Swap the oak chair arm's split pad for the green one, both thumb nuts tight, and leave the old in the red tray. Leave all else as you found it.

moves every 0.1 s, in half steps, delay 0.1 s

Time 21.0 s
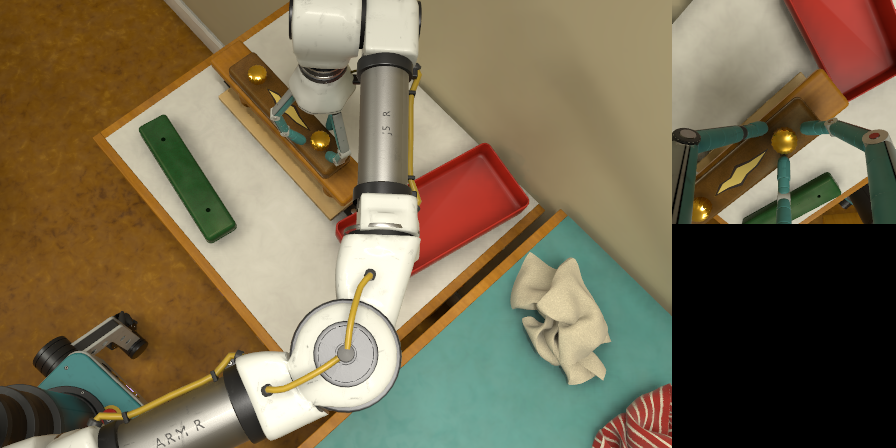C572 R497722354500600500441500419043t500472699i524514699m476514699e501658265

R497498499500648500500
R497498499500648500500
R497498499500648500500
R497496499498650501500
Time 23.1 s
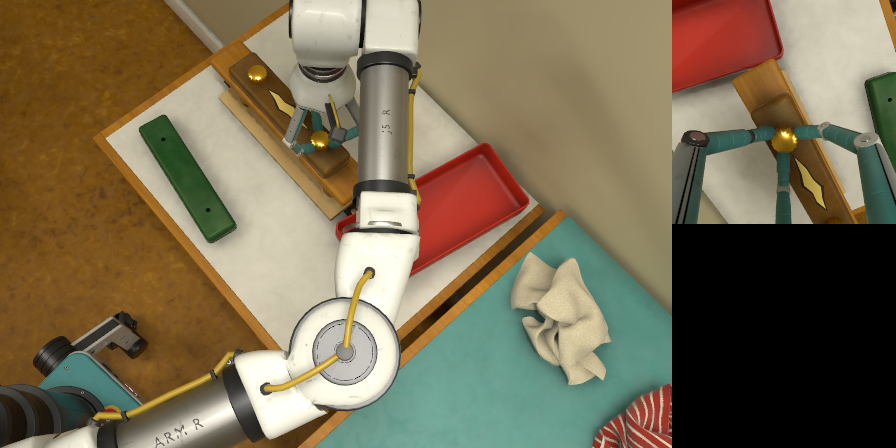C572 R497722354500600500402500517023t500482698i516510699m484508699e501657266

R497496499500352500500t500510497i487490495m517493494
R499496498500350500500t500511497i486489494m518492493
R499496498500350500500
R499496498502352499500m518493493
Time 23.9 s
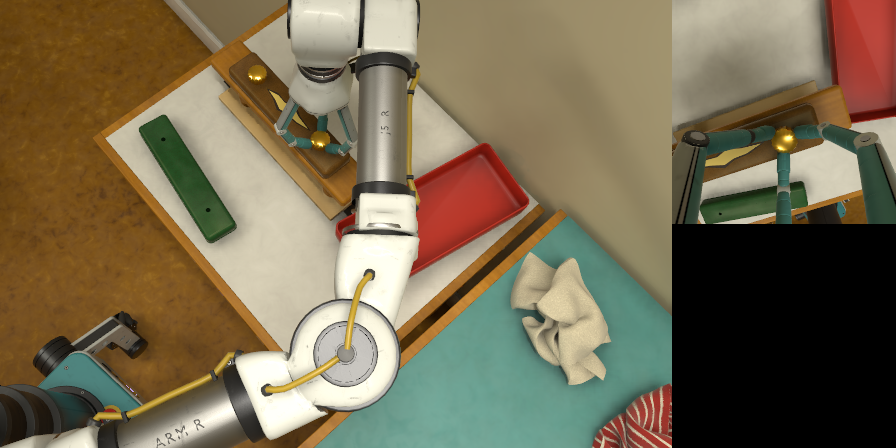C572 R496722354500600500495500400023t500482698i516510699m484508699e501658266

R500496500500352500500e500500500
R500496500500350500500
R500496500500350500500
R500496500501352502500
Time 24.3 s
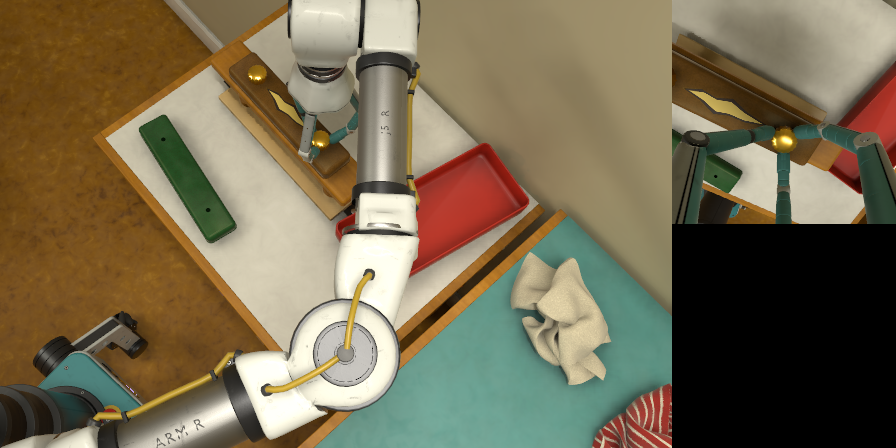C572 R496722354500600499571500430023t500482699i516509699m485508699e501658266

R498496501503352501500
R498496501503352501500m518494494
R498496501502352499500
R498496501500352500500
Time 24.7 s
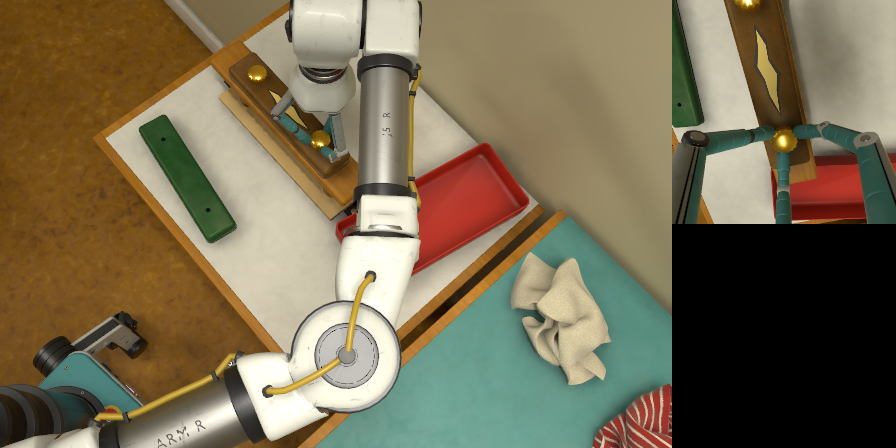C572 R496722354500600500600500507023t500482699i516509699m485508699e501659265

R497496502500350500500t500506498i493495497m509497497e498496504
R497496502500350500500t500501500i499500500m499500500
R496496501500376500500t500499500i500501500
R496498501500422500500t500499500i501501500m499501500
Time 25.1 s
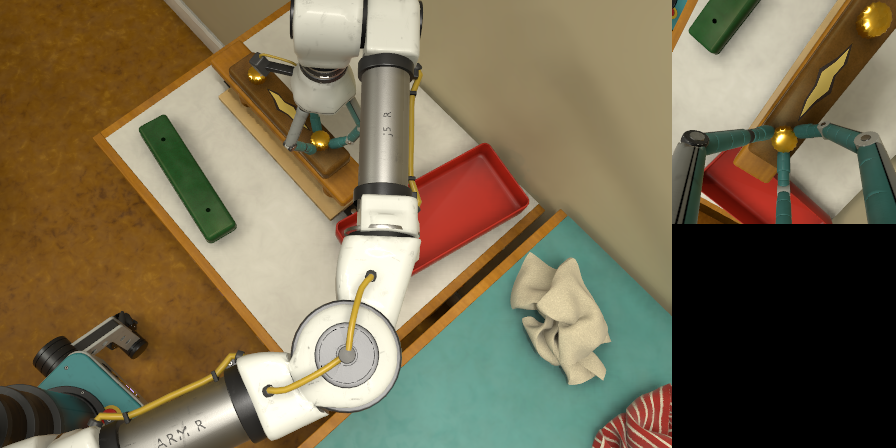C572 R497722354500600500560501580025t500481699i517510699m484508699e501658266

R497498499t500498500i502500500m499502500
Rt500497500i503500500m499502500
Rt500494500i506503500m494504500
Rt500494500
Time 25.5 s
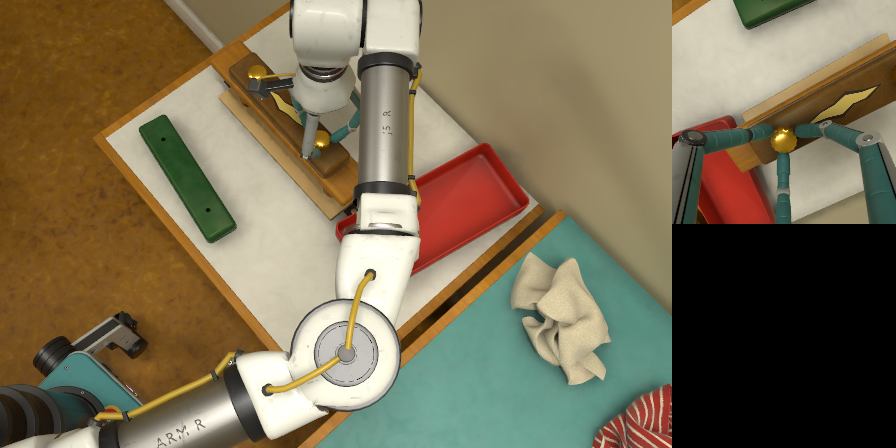C572 R497722354500600500530501595030t500478699i519511699m482510699e501658266

hold
R497498499502508499500
R497498499500546500500
R497498499500592500500m500501500
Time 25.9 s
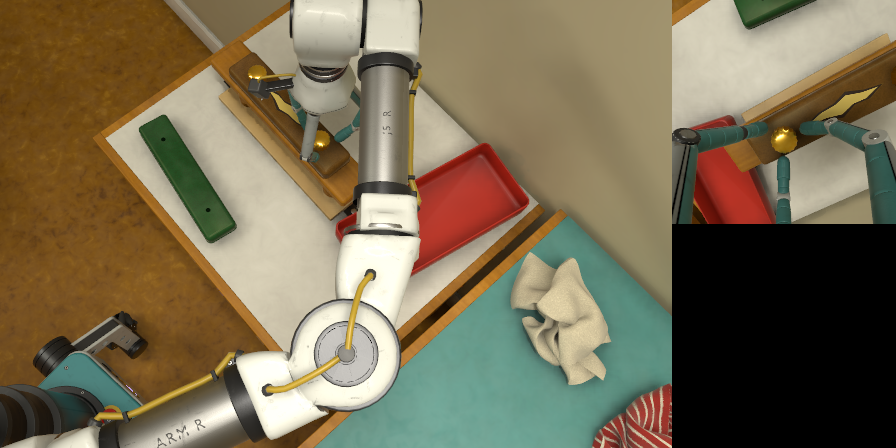C572 R497722354500600500531500595042t500473699i524514699m476513699e501658266

R497496499500626500500
R496496501499642498500
R497496499499646498500
R497498499500648500500
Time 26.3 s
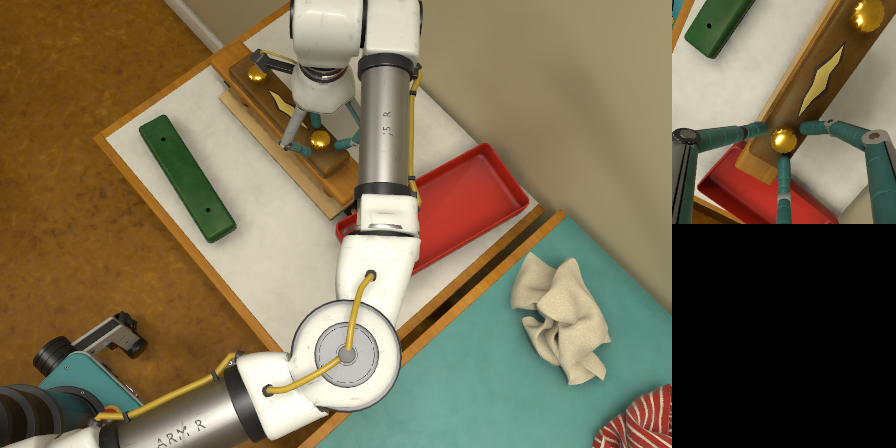C572 R497722354500600500579500561042t500472699i524514699m476514699e501658266

R497498499500648500500
R497498499500648500500
R497498499500648500500e500496500
R497498499499648498500
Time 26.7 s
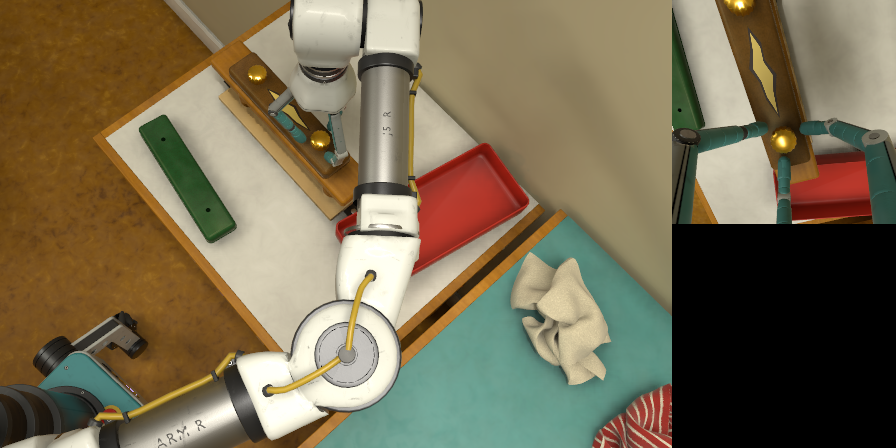C572 R497722354499600500598501481042t500472699i524514699m476514699e501659266

R497496499499650498500
R497496499500650500500
R496496501500648500500
R497498499500648500500
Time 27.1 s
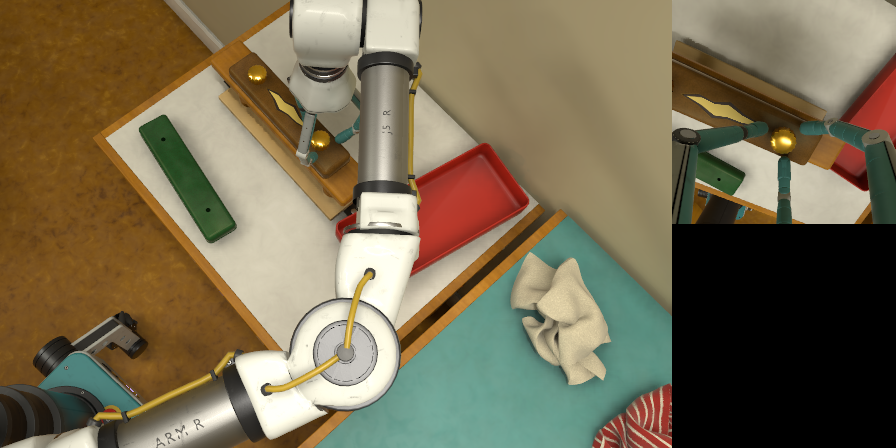C572 R497722354500600500551500414042t500472699i524514699m476514699e501658266

R497498499499648498500
R497498499499648498500
R497496499499648498500
R497496499500648500500
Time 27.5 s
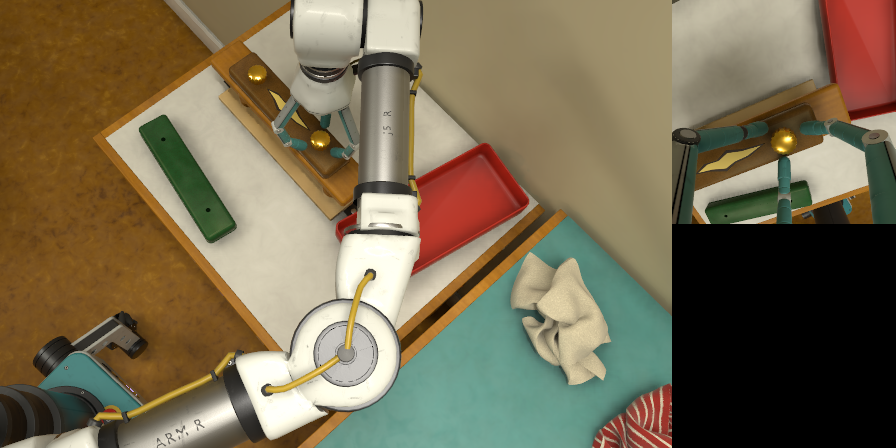C572 R497722354500600500469500405042t500472699i524514699m476514699e501658266

R497496499500648500500
R497498499500648500500e500496500
R496498501499650498500
R496498501499650498500
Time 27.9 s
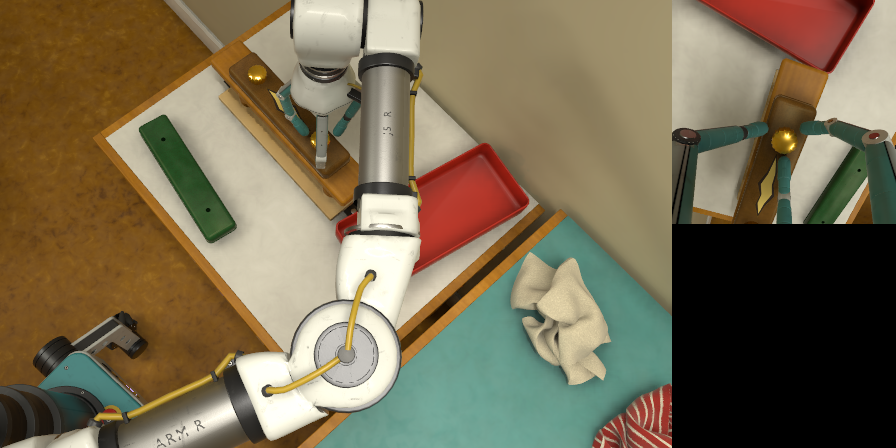C572 R497722354499600500408499460042t500472699i524514699m476514699e501658265

R496498498499648498500
R496498498500648500500t500502500i499499500m502499500
R499498498500648500500t500507500i494496500m506496500
R497496499500640500500i495497500m505497500
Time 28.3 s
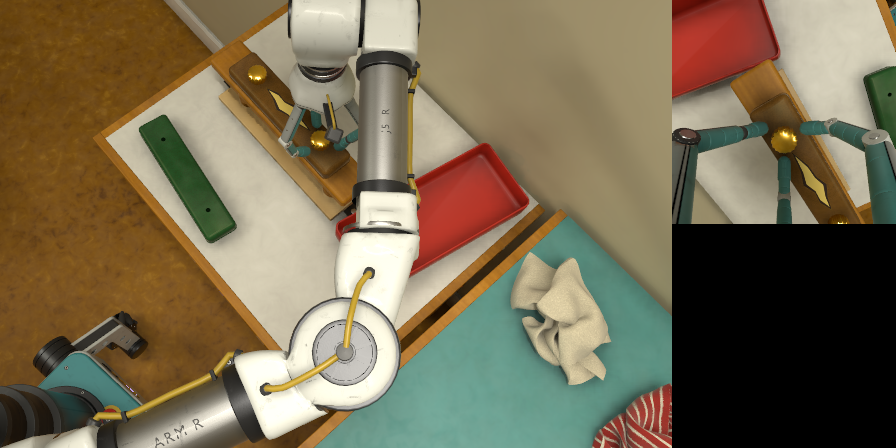C572 R497722354500600500409500542041t500473699i524514699m477514699e501657266

R497498499500602500500t500503499i495497499m505497499
R497498499500556500500t500500501i500500501m501499501
Rt500503501i497499501m503498501
Ri497498501m503498501
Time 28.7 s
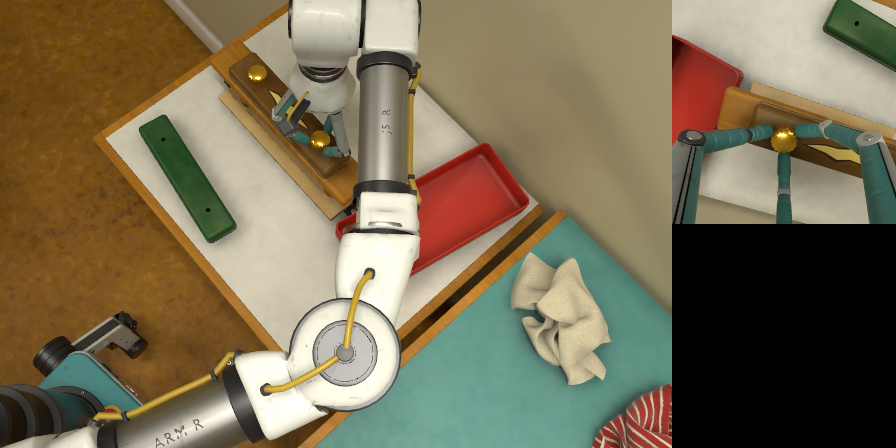C572 R497722354500600500452500588029t500479699i518510699m483510699e501657265

Rt500501499i498499499m502499499
Rt500505498i492496497m508495497
R497498499500476500500t500511496i486492494m514492494
R497496499500430500500t500513496i483490494m517490493
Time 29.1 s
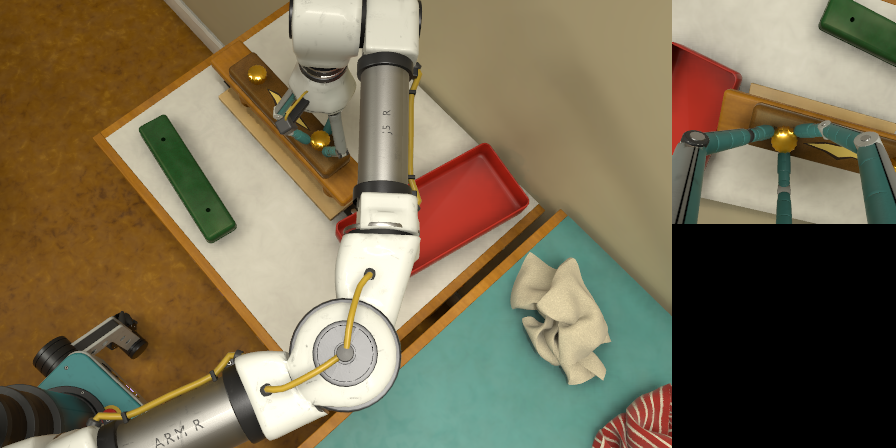C572 R497722354500600500454500589026t500481699i517510699m484509699e501657265

R497496499500388500500
R497496499500364500500i485489494
R497496499500354500500
R497496499502352499500
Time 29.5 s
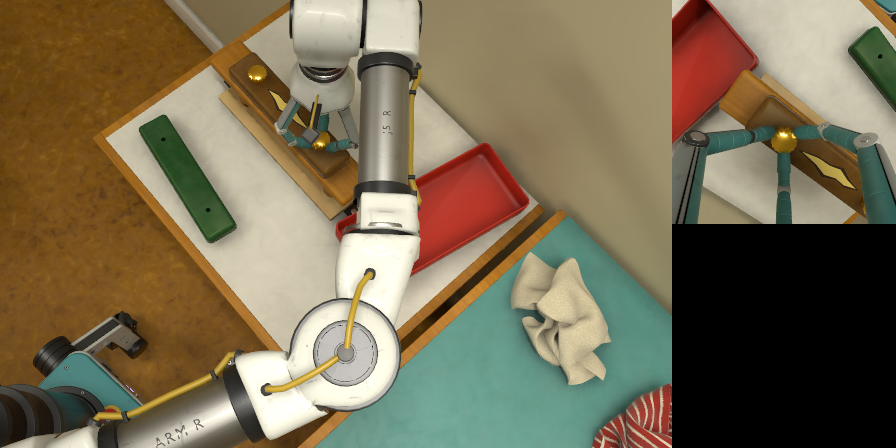C572 R497722354500600500417500556023t500482698i516510699m485509699e501658266

R497496499502352499500e500498500
R497496499502352499500
R497496499500352500500
R497496499500352500500
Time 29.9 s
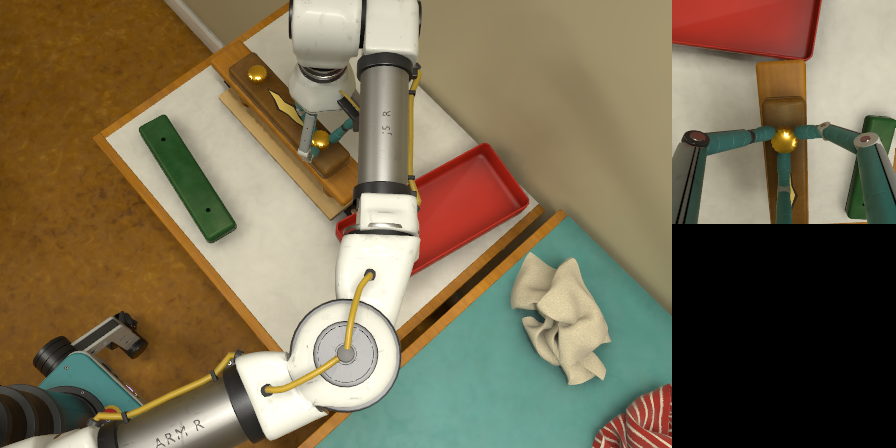C572 R496722354500600500403500475023t500482698i516510699m485509699e501657265

R499496498500352500500
R499496498500350500500
R499496498502350499500i486488494
R497496499502350499500
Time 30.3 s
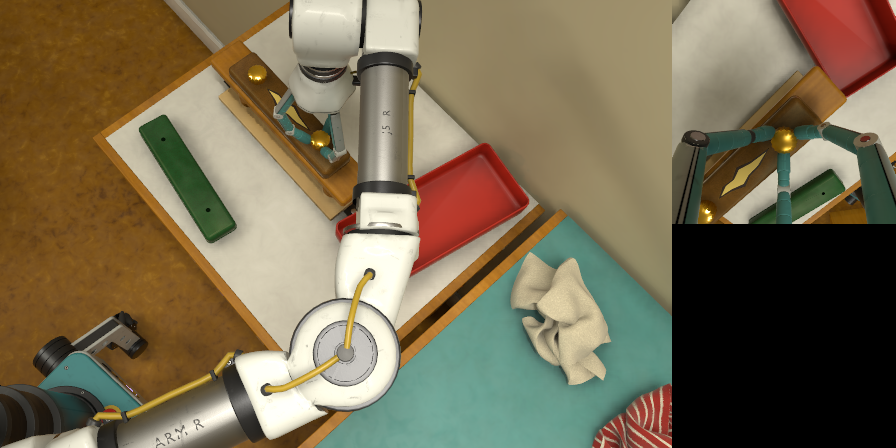C572 R496722354499600500454499411023t500482698i515510699m484509699e501658266

R497496499502352499500
R498496501500352500500
R498496501500352500500m518492494
R498496501500352500500
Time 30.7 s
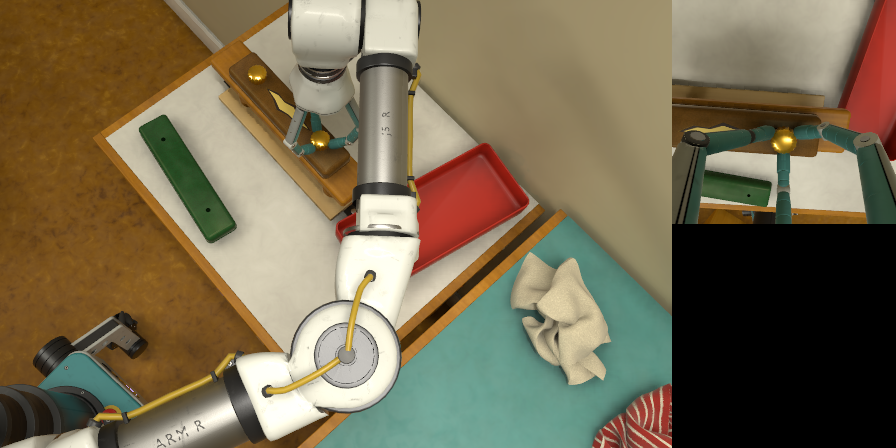C572 R496722354500600500536500407023t500482699i515510699m484508699e501658265

R497496499500352500500
R497496499500352500500i487487494
R498496501500350500500e499494498
R498496501500350500500
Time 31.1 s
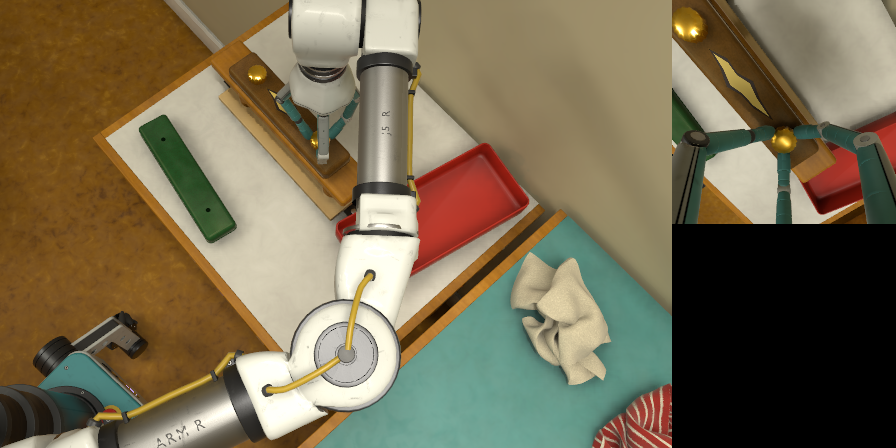C572 R496722354500600499594500465023t500482699i516509699m485509699e501659266

R498496501500350500500
R496496501501352502500
R496496501501352502500t500506498i493495497m508496497
R496496501501352502500t500499500i499500500m500499500
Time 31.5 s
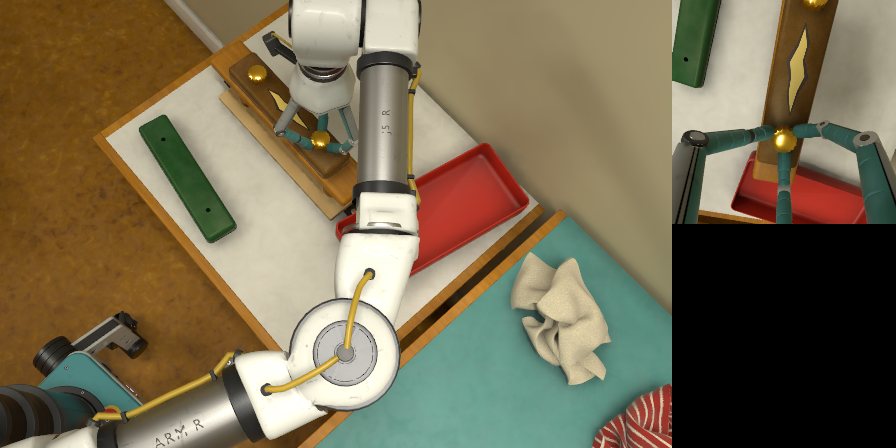C572 R497722354500600499588500548023t500482699i516508699m485509699e501658266

R496496501500376500500i501500500m499500500
R497496499500422500500t500499500i502500500m499501500
Rt500498500i502500500m499502500
R499498498500488500500t500498500i502501500m499502500
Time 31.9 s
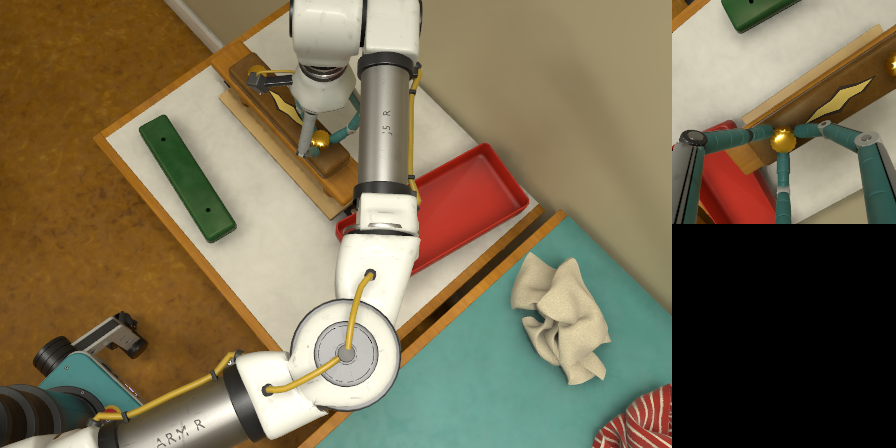C572 R496722354499600500535500594027t500479699i518510699m483509699e501658266

R497498499t500493500i505503500m494504500
Rt500495500i505503500m494503500
Ri503503500
R497498499499508498500t500499500i501502500m498501500
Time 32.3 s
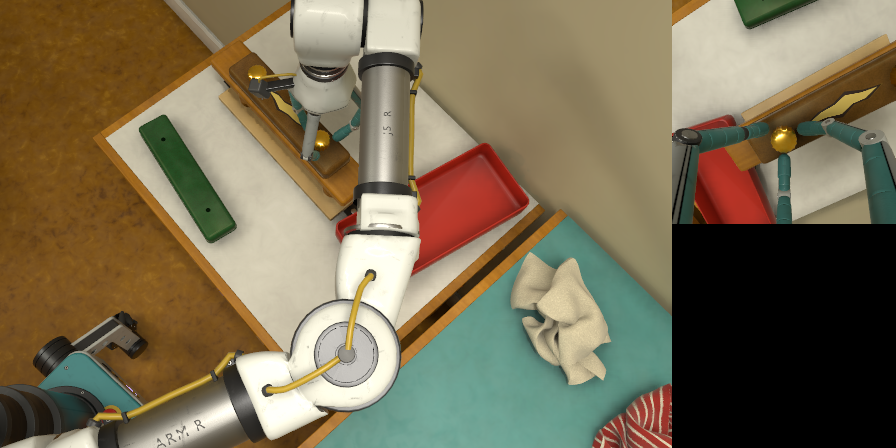C572 R497722354499600500530500595039t500473699i523512699m478513699e501658266

R497498499499548498500
R497498499500592500500
R496496498500628500500
R496498498500642500500
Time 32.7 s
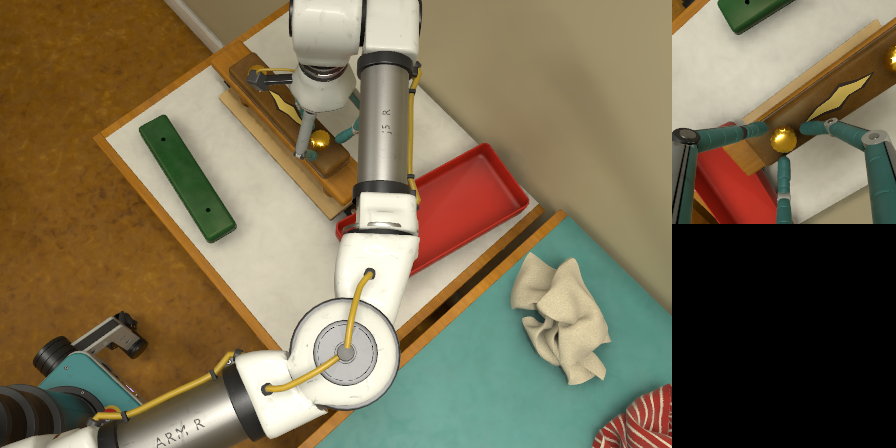C572 R497722354500600499550501587042t500472699i524514699m476514700e501658266

R497496499500646500500
R497498499499648498500
R497496499499648498500
R497498499499648498500e500496500
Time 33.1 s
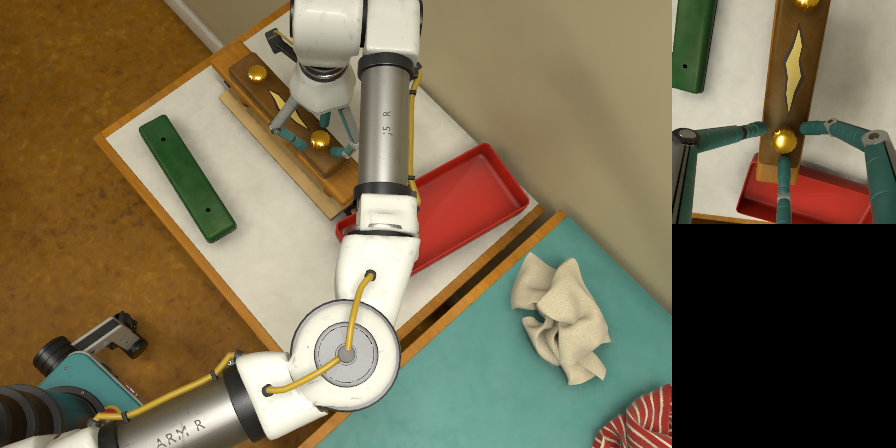C572 R497722354499600500597501523043t500472699i524514699m476514700e501659266

R497498499502648499500
R497498499502648499500
R497496499500648500500
R496496501500650500500
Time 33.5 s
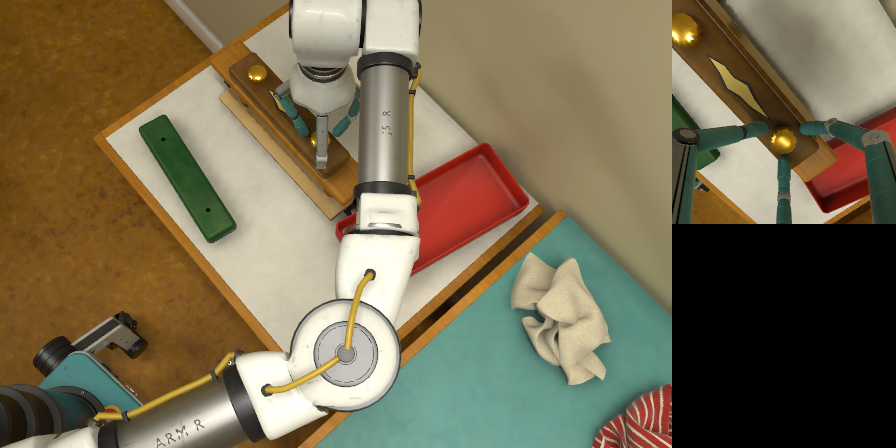C572 R497722354500600500582500443043t500472699i524514699m476514700e501658265

R496496501500650500500
R496498501500648500500
R497498499500648500500
R497498499499648498500
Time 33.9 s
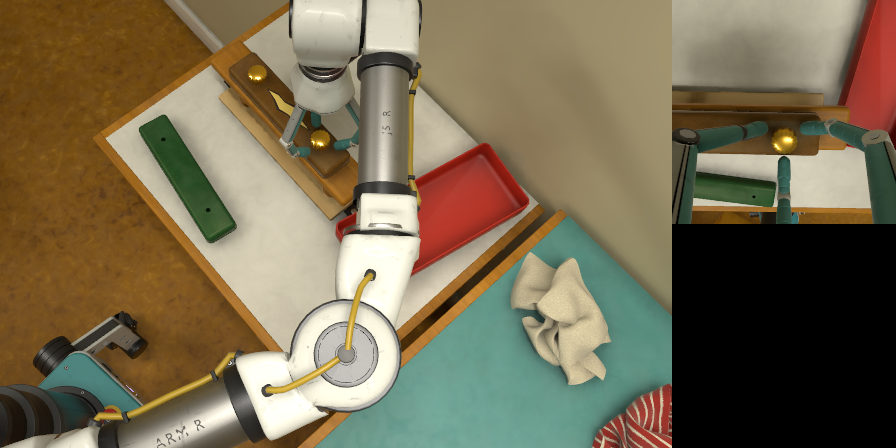C572 R496722354500600500511500401043t500472699i524514699m476514700e501658266

R497498499499648498500
R497496499499648498500e498494501
R497496499500648500500
R497496499500648500500
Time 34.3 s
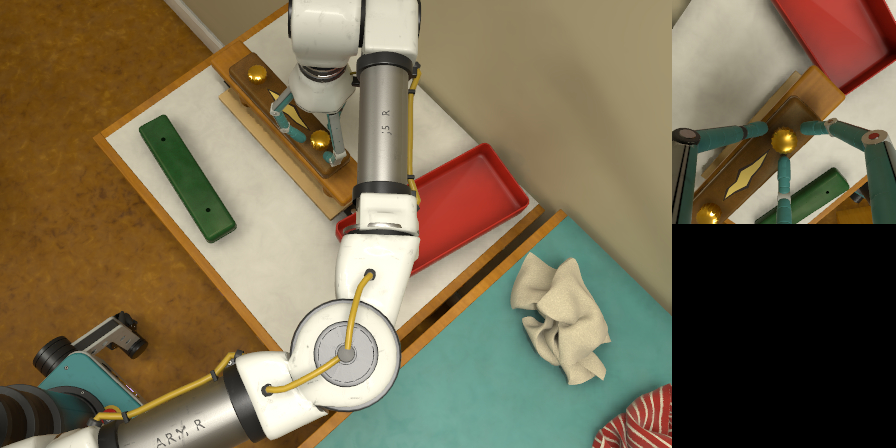C572 R497722354500600500433500426043t500472699i524514699m476514700e501658266

R496498498500650500500
R496498498500650500500
R497498499500648500500
R497496499500648500500t500502500i498499500m502499500
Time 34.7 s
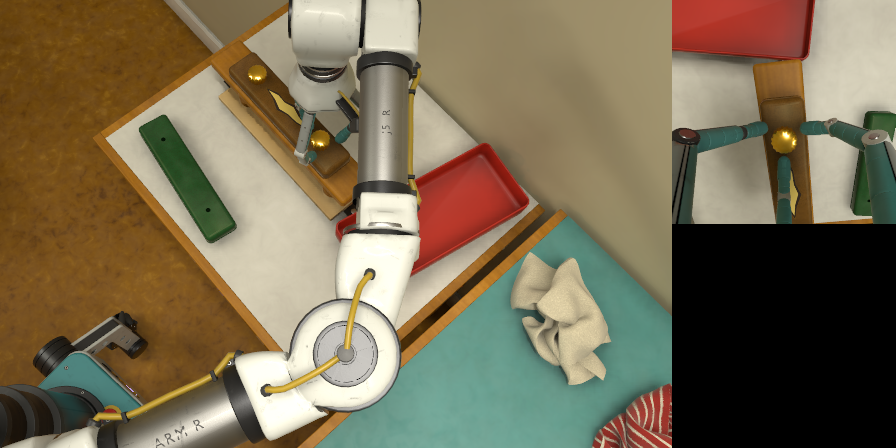C572 R496722354500600500400500502043t500472699i524514699m476514700e501657265

R497498499500648500500t500507500i494496500m507496500
R497498499500640500500t500511500i491494500m509494500
R497498499500602500500t500502500i496498499m504497499
Rt500507498i490495497m510494497
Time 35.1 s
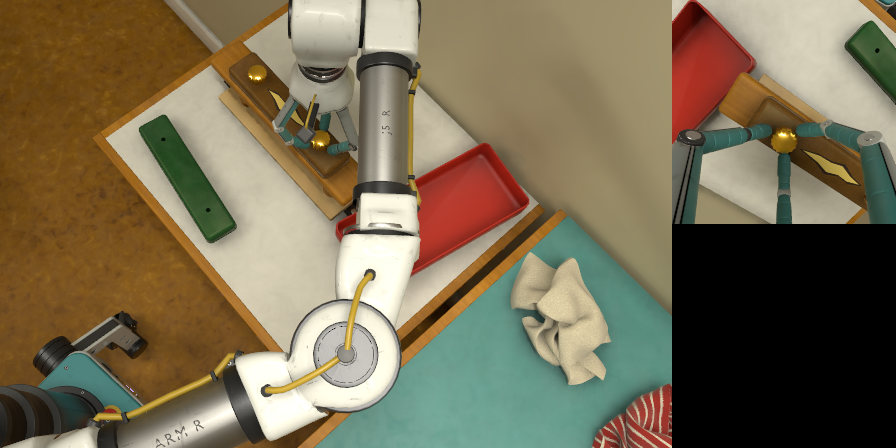C572 R497722354500600500434500575028t500480699i518510699m482510700e501657265

Rt500512496i484492494m515492494
R497496499500506500500t500513496i483491494m517490494
Rt500511497
hold
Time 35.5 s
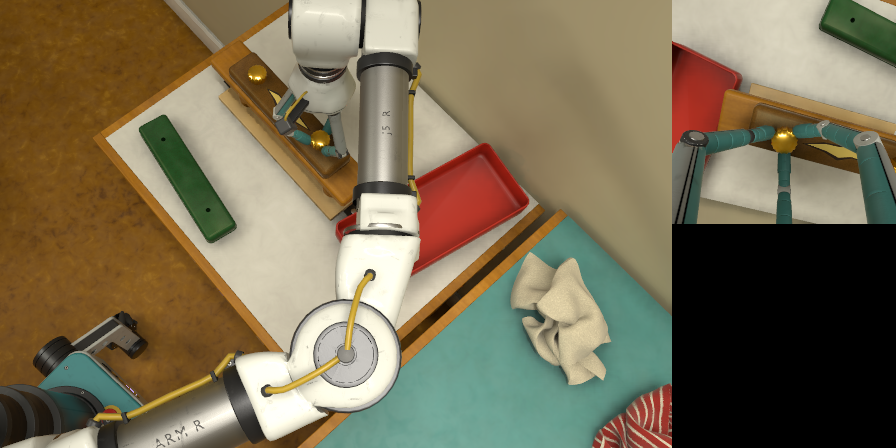C572 R497722354500600500454500589023t500482698i516508698m485509699e501657265

hold
Ri483493494
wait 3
R497494499500452500500e499496503
R497494499500406500500
R497494499500370500500
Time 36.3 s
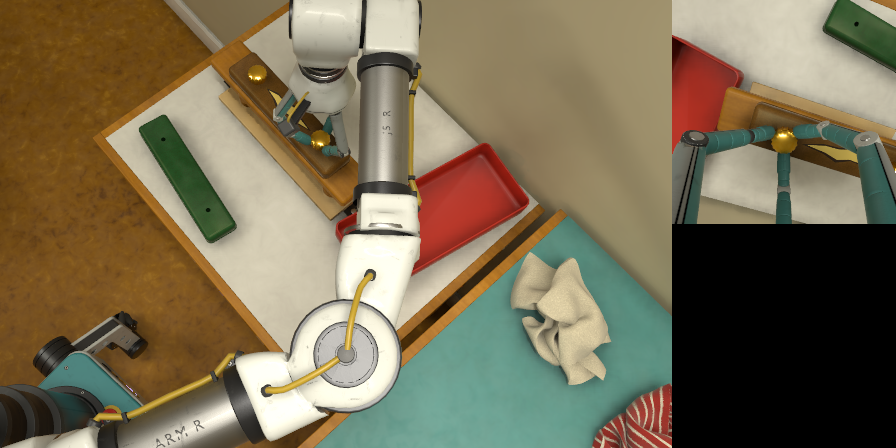C572 R497722354500600500444500583023t500482698i516509698m484508699e501657265

R497496499500358500500
R497496499500352500500t500509498i487492496m515494495
R497496499500352500500t500506499i490493497m512496496
R497496499502352499500t500508498i488492496m515495495
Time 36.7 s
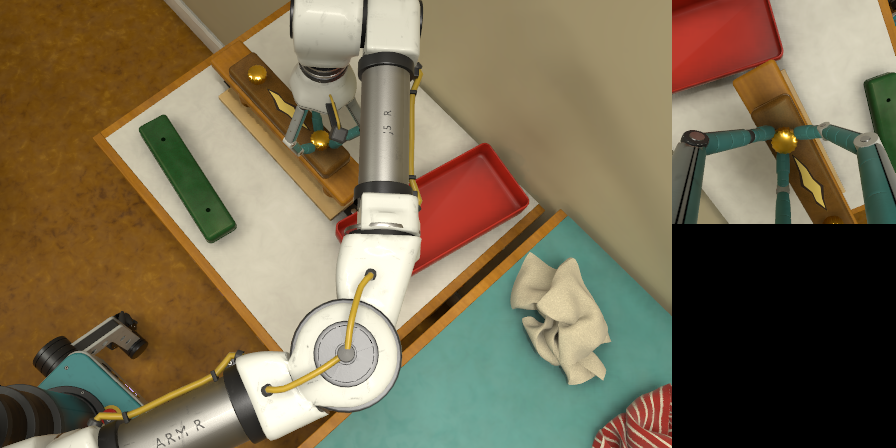C572 R497722354499600500402500517024t500482699i515510699m484508699e501657265

R497496499502352499500t500509497i486491495m516493494
R497496499502350499500t500508497i488493495m514494495
R497496499500350500500t500506498i490494496m513495496
R497496499500350500500t500508498i488493496m515494495e498498501
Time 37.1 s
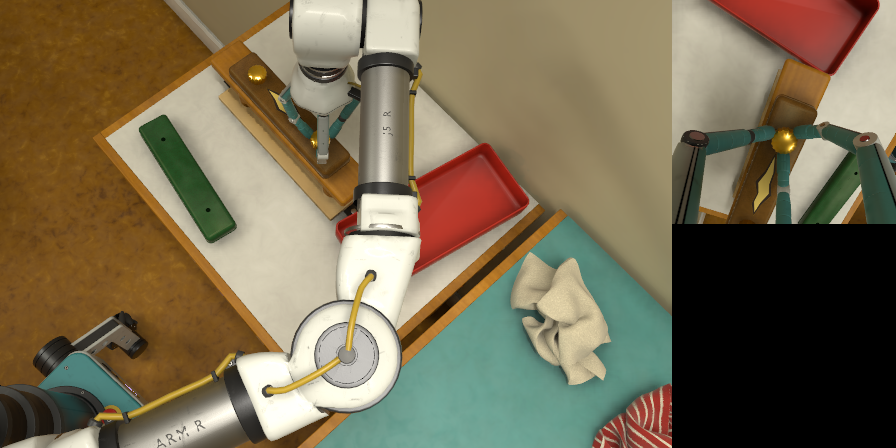C572 R497722354500600500422500438024t500482698i515509699m484509699e501658265

R497496499500352500500t500509497i487491495m517493494
R497494499500352500500t500508498i488492496m515494495
R497494499502352499500t500509497i487492495m517494494
R497494499502352499500t500508498i488493496m515495495
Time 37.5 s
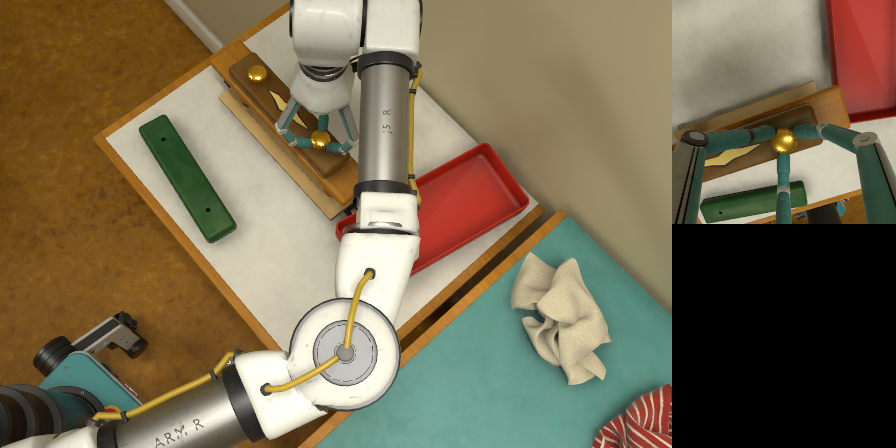C572 R497722354500600500495499400024t500481698i515509699m484509699e501657266

R496494498502352499500m516494495
R497494499500352500500t500509497i487492495m517494494
R497494499500350500500t500511496i485491494m519493493
R497494499500350500500
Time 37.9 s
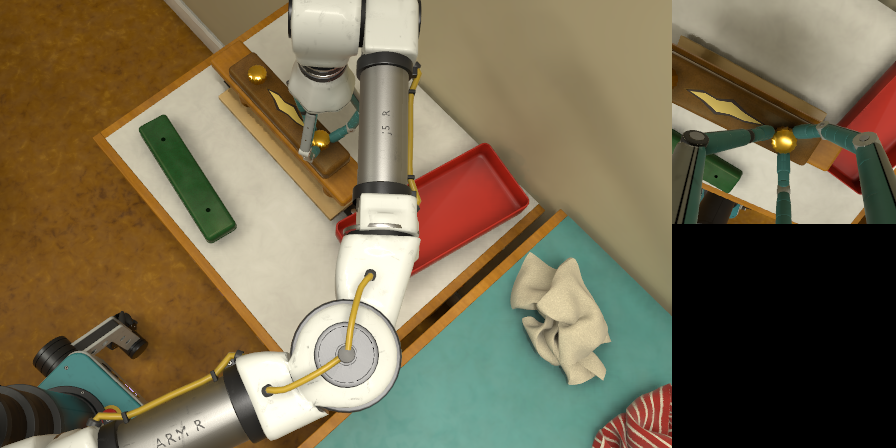C572 R496722354500600500571500430024t500481698i516509699m484509699e501658265

R499494498500352500500
R499492498500352500500t500510497i484492494
R499492498500352500500
R497492499500352500500
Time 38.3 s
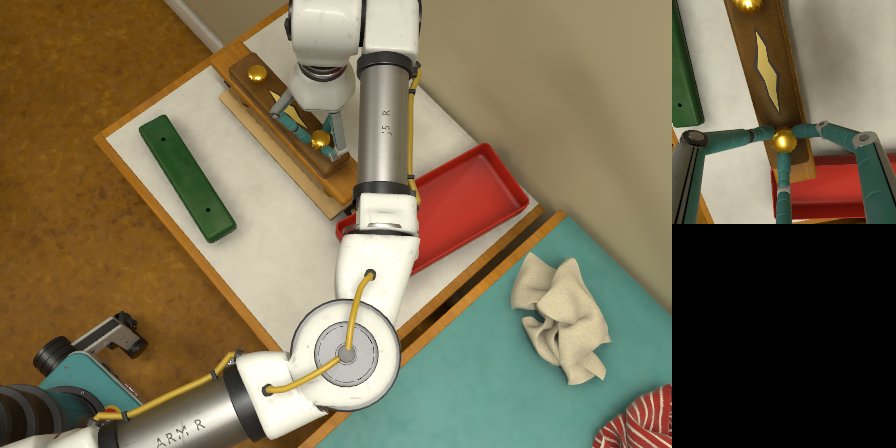C572 R497721354500600500600500507023t500482698i516508699m485509699e501658266

R497496499500352500500i483493494m517491494
R496498501500350500500
R497496499500358500500
R496496498500398500500
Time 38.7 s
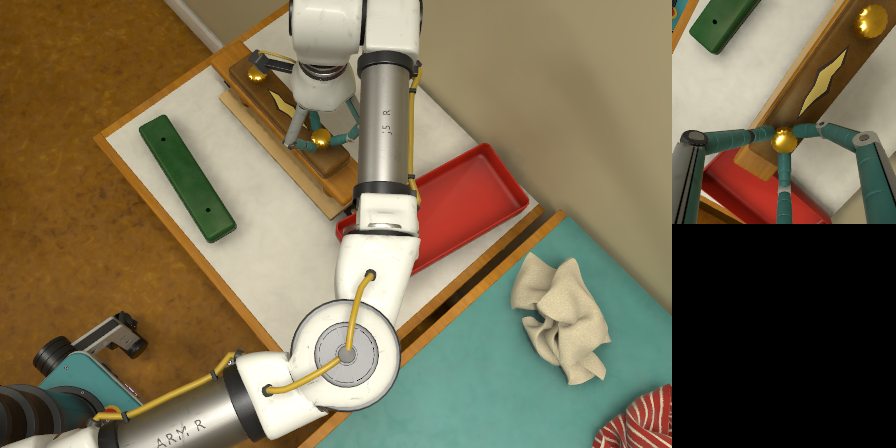C572 R497721354500600500561500580023t500482698i516508699m485509699e501658266

R497496499500444500500
Ri482494494
hold
hold
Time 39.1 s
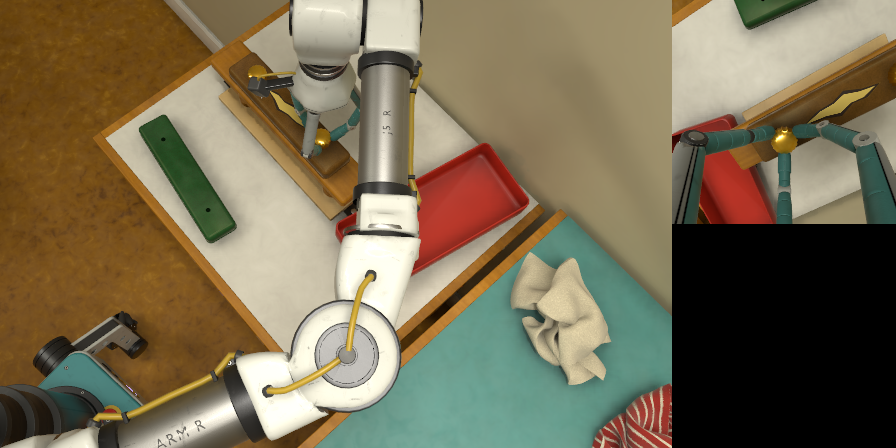C572 R497721354500600500530500595023t500482698i516508699m485509699e501659266

hold
R496484498500508500500
R495472496500522500500e501484497
R491462480500554500500
R488460457499590498500
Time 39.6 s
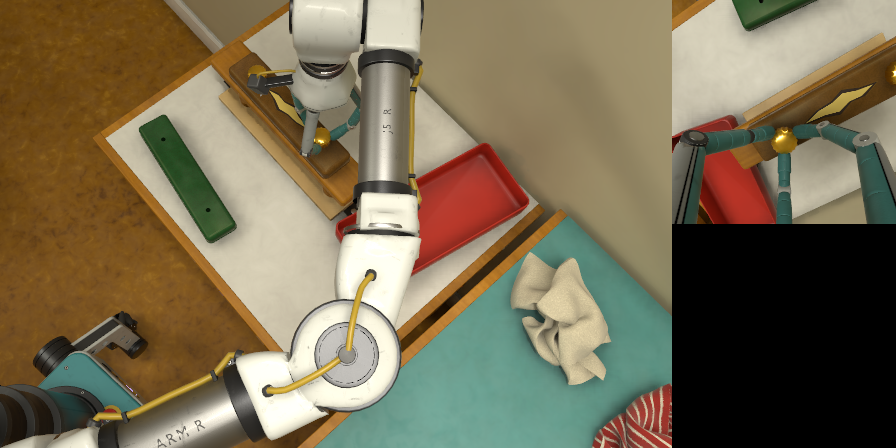C572 R497719354500600500534500594023t500482698i516508699m485509699e501658266

R482466427500616500500i482494494m517490494
R478478406500630500500
R475490396500636500500
R474500397500638500500
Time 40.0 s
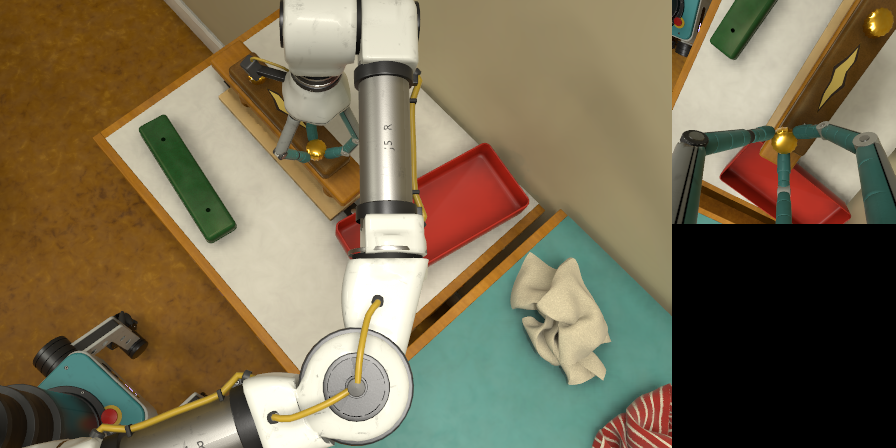C572 R494714345500600500579500561023t500482698i515509699m484509699e504655257

R475516406498638501500e520508412
R477534416498638501500
R481554429498638501500t500509498i483493494m519491493
R482574442498638501500
